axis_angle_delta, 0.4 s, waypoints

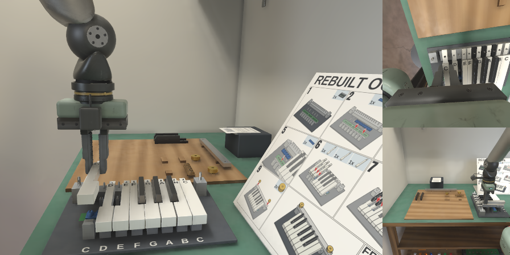R 155 -287 83, 0 0 -100, -5 -100 0, 13. Base. Camera -345 -347 262, 95 -22 -21, -21 -98 4

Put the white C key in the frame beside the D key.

position: -1.2 0.3 -1.9; rotation: 0.02 0.18 0.98 1.8; gripper: 0.0
